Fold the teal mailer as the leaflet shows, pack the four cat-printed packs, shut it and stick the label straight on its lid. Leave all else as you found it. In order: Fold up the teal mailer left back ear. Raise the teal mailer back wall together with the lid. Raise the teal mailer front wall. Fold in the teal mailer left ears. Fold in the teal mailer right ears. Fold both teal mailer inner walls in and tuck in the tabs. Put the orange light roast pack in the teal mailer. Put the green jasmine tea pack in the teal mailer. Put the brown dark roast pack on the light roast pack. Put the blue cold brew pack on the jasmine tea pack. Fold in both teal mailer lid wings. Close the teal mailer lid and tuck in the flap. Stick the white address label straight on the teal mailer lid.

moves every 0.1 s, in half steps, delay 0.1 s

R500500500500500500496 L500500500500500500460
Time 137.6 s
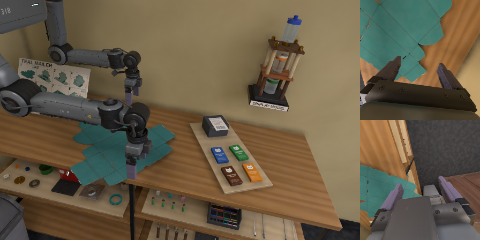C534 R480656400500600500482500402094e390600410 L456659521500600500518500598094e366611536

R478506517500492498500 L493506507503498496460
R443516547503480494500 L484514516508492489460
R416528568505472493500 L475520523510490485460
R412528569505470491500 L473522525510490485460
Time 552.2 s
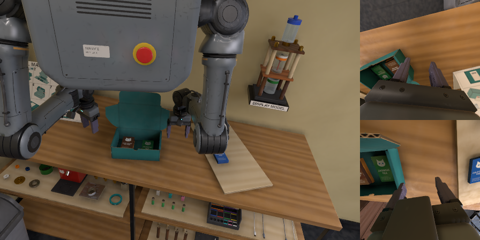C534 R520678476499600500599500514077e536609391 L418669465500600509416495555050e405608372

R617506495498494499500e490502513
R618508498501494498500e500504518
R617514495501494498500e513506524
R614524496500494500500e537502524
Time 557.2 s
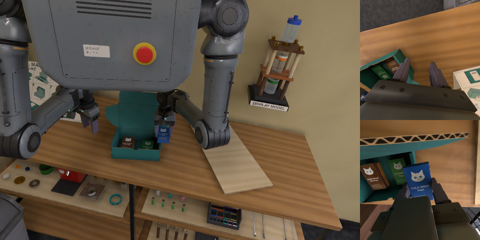C534 R493681478501600500600499505056e537611405 L418669465500600509416495555050e405608372

R432502504
R464502501502502501500
hold
hold
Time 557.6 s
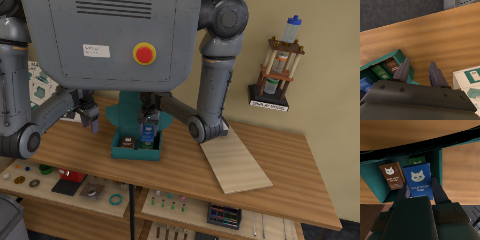C534 R481681479500600500600500503056e535611409 L418669465500600509416495555050e405608372

hold
R500526500
R500554500
R502566501e512498532
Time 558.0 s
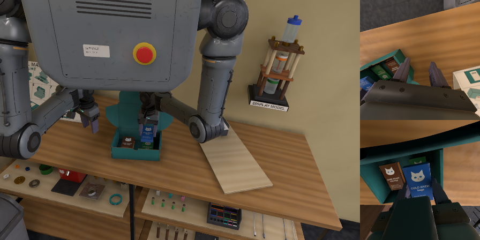C534 R481683479500600500600500502056e536611410 L418669465500600509416495555050e405608372

R499562502e507498532
R500550500e502498523
R499538497
R500526500
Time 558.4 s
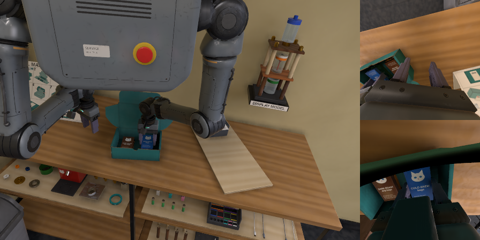C534 R481697479500600500600500503056e537610416 L418669465500600509416495555050e405608372

R500516500500500500511
hold
hold
hold
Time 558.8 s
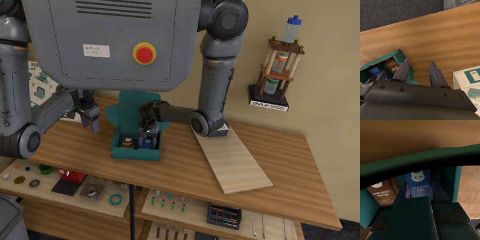C534 R481701479500600500600500502056e537610418 L418669465500600509416495555050e405608372

R500500500
hold
R500498500
R500484500
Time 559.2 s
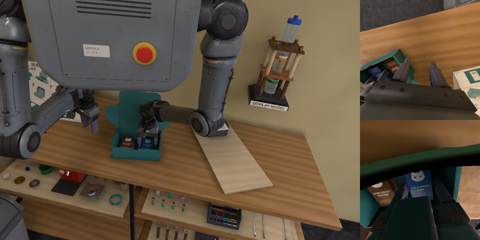C534 R481701479500600500600500502067e537610418 L418669465500600509416495555050e405608372

R500468500
R500444500
R501422498500500500497
R509404500499498502500
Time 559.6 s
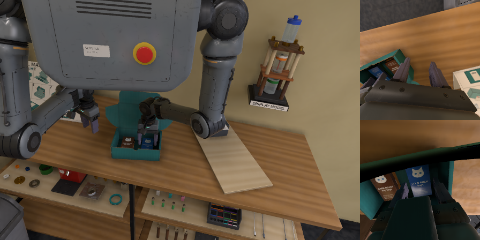C534 R481693479500600500600500502067e537611415 L418669465500600509416495555050e405608372

R522398499504494502500
R542418500517482506500
R555444499532468513497
R568460496537458515500
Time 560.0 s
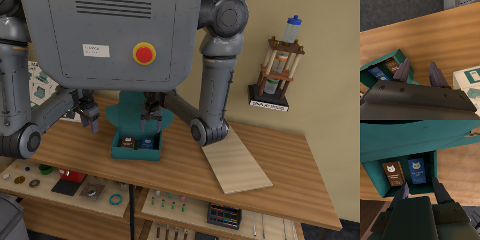C534 R485673479497600506600503509064e538610403 L417669465500600509416495555050e405608372

R572466496537456515497e641458462
R573470499535454514500e646444475
R571472500530456512497
R541482497519472507500
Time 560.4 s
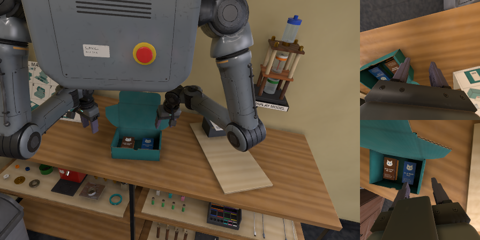C534 R501665479479593530590506542059e567602394 L418669465500600509416495555050e405608372

R512494499507490503497
hold
hold
hold
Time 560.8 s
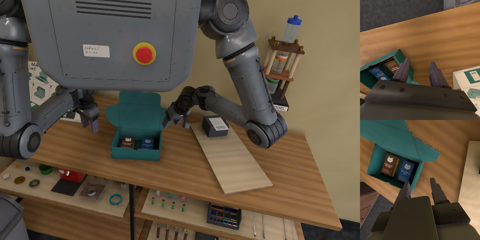C534 R506663478472590534584506554053e576596392 L418669465500600509416495555050e405608372

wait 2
R500500500500500500497
Le491502509
Le493504515
R509496500503494499500 L506492505498508499500e508502502
R538484500512474503500 L525468523490532493500e499512555
